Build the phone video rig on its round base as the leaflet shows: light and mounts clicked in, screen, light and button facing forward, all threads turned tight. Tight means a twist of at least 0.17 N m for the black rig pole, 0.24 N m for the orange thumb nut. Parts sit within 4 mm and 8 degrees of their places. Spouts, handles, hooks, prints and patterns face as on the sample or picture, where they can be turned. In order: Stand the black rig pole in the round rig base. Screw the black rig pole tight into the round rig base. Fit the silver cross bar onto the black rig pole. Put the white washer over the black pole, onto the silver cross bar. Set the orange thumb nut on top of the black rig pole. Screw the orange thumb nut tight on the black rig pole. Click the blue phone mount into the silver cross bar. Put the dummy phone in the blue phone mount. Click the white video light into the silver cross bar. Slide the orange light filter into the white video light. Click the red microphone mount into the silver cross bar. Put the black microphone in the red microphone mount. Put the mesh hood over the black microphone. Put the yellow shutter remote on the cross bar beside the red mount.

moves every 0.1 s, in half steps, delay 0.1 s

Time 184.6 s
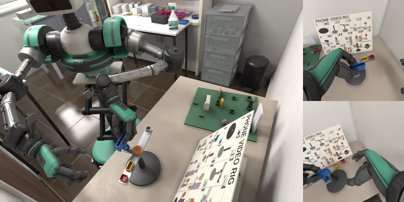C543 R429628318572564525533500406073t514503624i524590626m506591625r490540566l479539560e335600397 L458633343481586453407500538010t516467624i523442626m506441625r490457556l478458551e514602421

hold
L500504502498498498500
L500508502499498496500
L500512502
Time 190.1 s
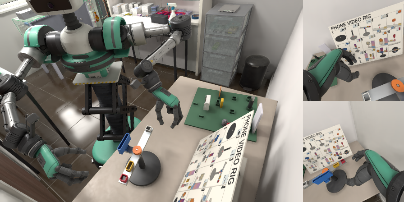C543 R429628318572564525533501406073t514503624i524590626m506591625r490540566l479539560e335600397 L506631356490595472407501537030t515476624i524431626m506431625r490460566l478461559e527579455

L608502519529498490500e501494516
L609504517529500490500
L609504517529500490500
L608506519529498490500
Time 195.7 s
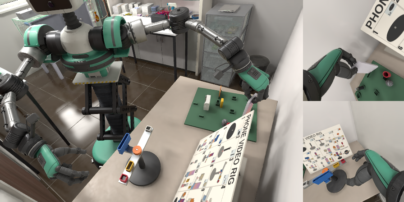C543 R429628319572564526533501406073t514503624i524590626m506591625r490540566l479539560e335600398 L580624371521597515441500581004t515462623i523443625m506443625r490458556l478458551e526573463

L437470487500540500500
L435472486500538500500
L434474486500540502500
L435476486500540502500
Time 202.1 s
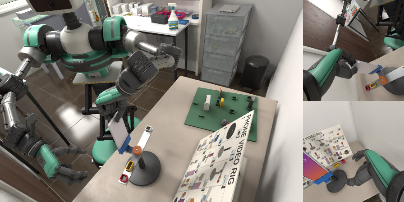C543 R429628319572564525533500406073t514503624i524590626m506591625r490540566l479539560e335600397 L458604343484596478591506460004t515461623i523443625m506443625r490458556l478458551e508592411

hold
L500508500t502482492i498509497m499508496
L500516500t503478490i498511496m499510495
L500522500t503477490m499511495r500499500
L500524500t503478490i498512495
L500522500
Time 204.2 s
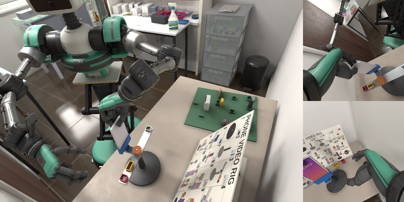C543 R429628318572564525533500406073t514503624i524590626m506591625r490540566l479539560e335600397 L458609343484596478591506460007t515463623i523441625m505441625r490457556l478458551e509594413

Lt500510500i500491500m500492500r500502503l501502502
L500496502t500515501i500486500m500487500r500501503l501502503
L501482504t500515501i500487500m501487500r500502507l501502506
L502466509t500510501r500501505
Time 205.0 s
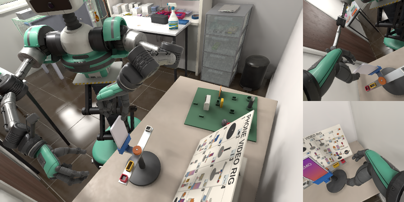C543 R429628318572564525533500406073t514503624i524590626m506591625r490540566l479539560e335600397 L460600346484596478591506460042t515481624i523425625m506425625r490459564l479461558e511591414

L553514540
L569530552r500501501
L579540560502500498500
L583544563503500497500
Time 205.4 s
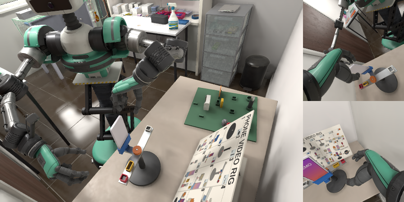C543 R429628318572564526533500406073t514503624i524590626m506591625r490540566l479539560e335600397 L472605355484596478591506460042t515481625i523425625m506425625r490460566l478461559e519591426

L583546563505500495500
L581548562507498495500
L581548560507498495500
L581550560508498493500
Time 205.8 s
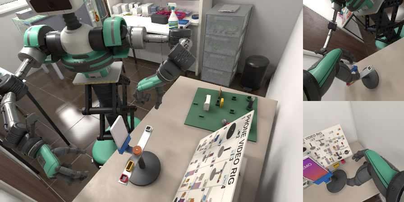C543 R429628318572564526533500406073t514503624i524590626m506591625r490540566l479539560e335600397 L489615368487597481592505461042t515482625i523425625m506425625r490460566l478461559e525586444

L581550562508500493500
L581550562508500493500
L581548560507498495500
L581548560507498495500
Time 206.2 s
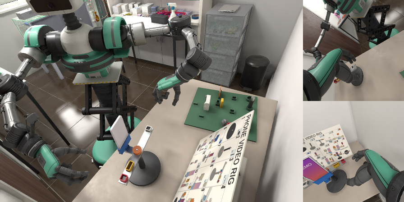C543 R429628319572564526533500406073t514503624i524590626m506591625r490540566l479539560e335600397 L506625380490599486592504462042t515482625i523425625m506425625r490460566l478461559e527578456

L581550560508498493500
L581550560508500493500
L581550560508498493500
L581550560507498495500
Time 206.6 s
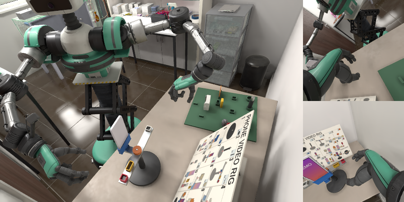C543 R429628319572564525533500406073t514503624i524590626m506591625r490540566l479539560e335600397 L523636393494599490593502463042t515482625i523425625m506425625r490460566l478461559e526573462

L581550562505500495500
L581550562503500497500
L581550562
L581550560
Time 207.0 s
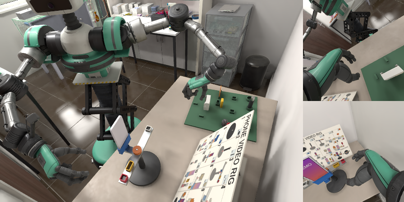C543 R429628319572564525533500406073t514503624i524590626m506591625r490540566l479539560e335600397 L540646405495600492593502464042t515482625i523425625m506425625r490460566l478461559e526572464

L576546557
L569540552
L552530542
L535520528
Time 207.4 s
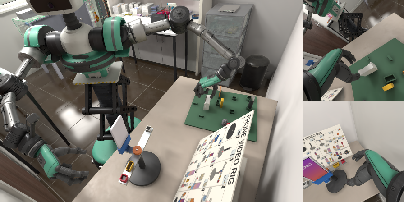C543 R429628318572564525533500406073t514503624i524590626m506591625r490540566l479539560e335600397 L554654415495600492593502464042t515482625i523425625m506425625r490460566l478461559e527575462

L517510514
hold
hold
hold
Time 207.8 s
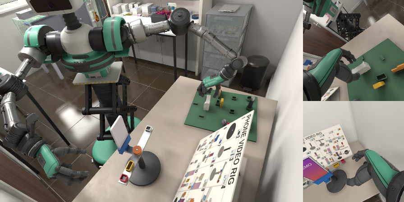C543 R429628318572564525533500406073t514503624i524590626m506591625r490540566l479539560e335600397 L556656417496600492593501464042t515482625i523425625m506425625r490460566l478461559e527576461

hold
L498516498502500498500t500497500i500502500m500503500
L499532496t500495500i500504500m500505500
L499540496t500495500m500505500
L500534498t500495500i500504500m500504500
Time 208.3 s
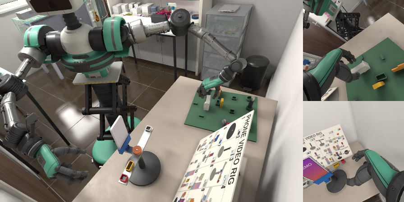C543 R429628319572564525533500406073t514503624i524590626m506591625r490540566l479539560e335600397 L556660417496600494593501464035t515478625i523428625m506429625r490460566l478461559e527578459

L498522498t500499500i500499500m500501500
Lt501490498i500504500m500505499r500500499
Lt500499500i500501500m500501500r500499500
Lt500493498i500503499m500504499
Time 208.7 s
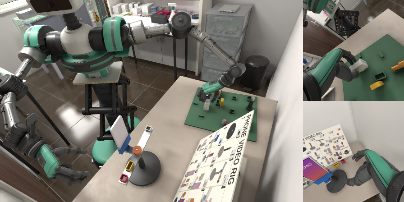C543 R429628319572564525533500406073t514503624i524590626m506591625r490540566l479539560e335600397 L556664416496600494593501464025t516472624i523430625m506433625r490460566l478461559e527580458

Lt499504501i500501501m500499501r500500501
Lt500500501i500501501m500502501
Lt500499501i500503501m500504501
Lt500495500i500506500m500505500
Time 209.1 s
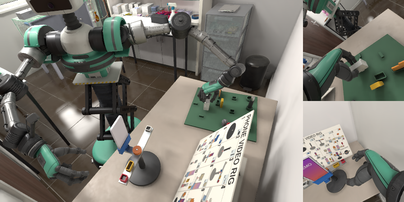C543 R429628318572564525533500406073t514503624i524590626m506591625r490540566l479539560e335600397 L556664416496600494593501464025t515472625i523432626m506434626r490460566l478461559e527579458

Lt500495500i500507500m500506500
Lt499500500i500507500m500503500
Lt500499499i500503499m500502499
Lt500492498i500503499m500503498r500500499
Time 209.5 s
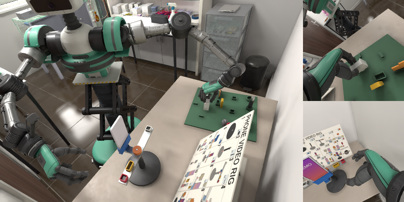C543 R429628319572564525533500406073t514503624i524590626m506591625r490540566l479539560e335600397 L556664416496600494593501464018t515471625i524439626m507439626r490460566l478461559e527579458

Lt502485496i500504498m500505497r500500497l501500498
L500498500t502483495i499506498m499507497
L500490502r500500497l501499497
L500480502i499507497r500500497
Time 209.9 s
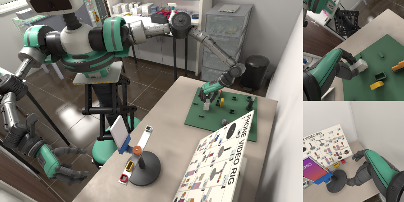C543 R429628318572564525533501406073t514503624i524590626m506591625r490540566l479539560e335600397 L556664416496600494593501464015t515468624i524438626m506439625r490460564l479461557e527579458

L500474500r500500497l500500498
L498472500i499508498r500500497l500500498
L486472491
L470472479r500500497l500499498
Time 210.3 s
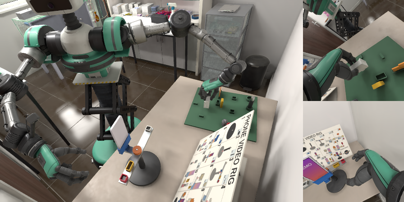C543 R429628318572564525533500406073t514503624i524590626m506591625r490540566l479539560e335600397 L555659416496600494593501464015t515468624i524438626m506439625r490460560l479460555e527577460

L448464464
L433454451r500499498l500499498
L422446444
L419444442500502500500
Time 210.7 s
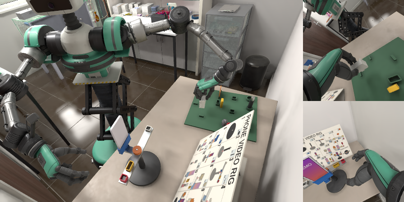C543 R429628319572564525533500406073t514503624i524590626m506591625r490540566l479539560e335600397 L544651408497600494593501464015t515468624i524438626m506439625r491459558l479459552e526573463

L417446441r499499499l500499499
L415448441
L415450441500502502500
L413450438r500499499
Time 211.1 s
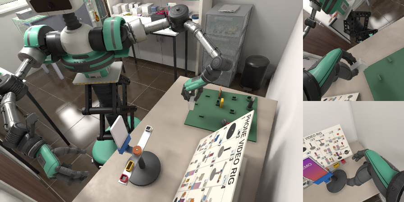C543 R429628318572564525533501406073t514503624i524590626m506591625r490540566l479539560e335600397 L527640397498600494593500463015t515468624i524438626m506439625r490458557l478458551e526573462

L413454438500502500500
L411458438500502500500
L411464438
L410466435500502502500
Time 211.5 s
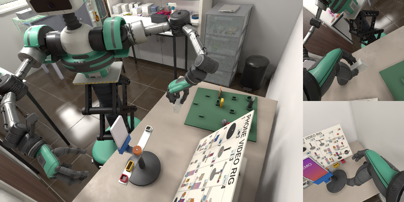C543 R429628319572564525533500406073t514503624i524590626m506591625r490540566l479539560e335600397 L509631384498600494592500461015t515468624i524438626m506439625r490458556l478458551e527579454

L410472435
L408480435
L411488438e481544426
L419496442e477532427
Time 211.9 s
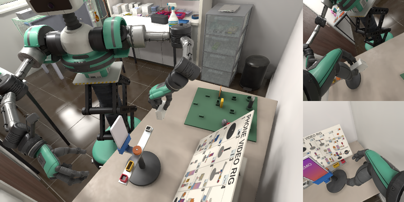C543 R429628318572564525533500406073t514503624i524590626m506591625r490540566l479539560e335600397 L491626371498600495592500460015t515468624i524438626m506439625r490458556l478458551e524590439

L438500456
L457504470500500500500
L478502487
L493500496
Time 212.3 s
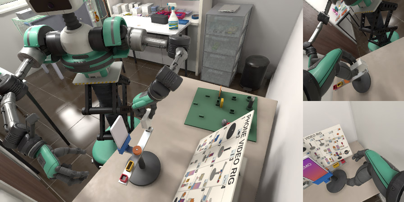C543 R429628318572564526533501406073t514503624i524590626m506591625r490540566l479539560e335600397 L479627363498600495592500460015t515468624i524438626m506439625r490458556l478458551e521593430

hold
hold
hold
Li498509497r500499499
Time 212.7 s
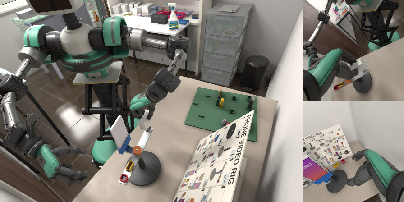C543 R429628318572564525533500406073t514503624i524590626m506591625r490540566l479539560e335600397 L479627363498600494592500461015t515468624i524438626m506439625r490458556l478458551e521593431

hold
hold
L502504500500502500500
L504508499500504500500
L504512501
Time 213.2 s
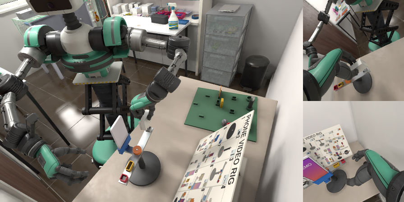C543 R429628318572564525533500406073t514503624i524590626m506591625r490540566l479539560e335600397 L479627363498600494592500460015t515468624i523439626m506439625r490457556l478458551e521593430

L502514500
L500514500
L498514500
hold
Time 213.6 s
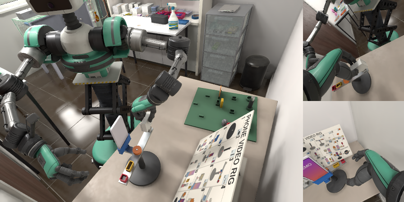C543 R429628319572564525533500406073t514503624i524590626m506591625r490540566l479539560e335600397 L480630363498600495591500459015t515468624i523439626m506439625r490457556l478458551e521594431

L500504500
hold
hold
hold
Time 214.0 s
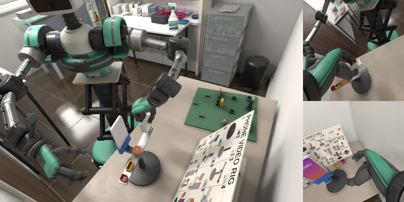C543 R429628318572564525533500406073t514503624i524590626m506591625r490540566l479539560e335600397 L480631363498600495591500459015t515468624i523439626m506439625r490457556l478458551e521594431

hold
L500506500t501482494i499510496m500508497
L502512500t503473489i498515494m500513494r500500501
L502516500t503470488i498516494m500514494
L502514500t504470487
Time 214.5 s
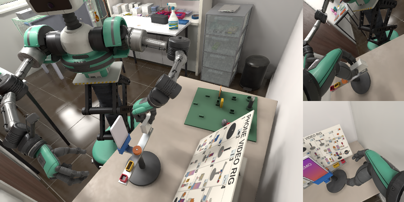C543 R429628319572564525533500406073t514503624i524590626m506591625r490540566l479539560e335600397 L480633363497600494591500459014t515468624i524439625m507439625r490457556l478458551e521594431

L500520500
L500524500502500498500i497516494r500500499
L500530498t503470487i497515494m498515493
L500536498
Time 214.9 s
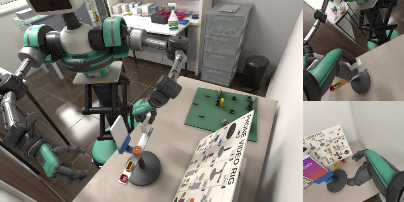C543 R428628319572564525533500406073t514503624i524590626m506591625r490540566l479539560e335600397 L480633363498600494591500459014t515468624i524440625m507440624r490457556l478458551e521594431

hold
hold
hold
L503526497
L503516497
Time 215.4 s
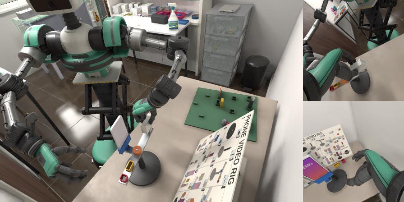C543 R428628319572564525533500406073t514503624i524590626m506591625r490540566l479539560e335600397 L480633363498600494591499459014t515469624i523440625m507440624r490457556l478458551e521594431

L501510496
L500502498
L500494498
L500488498
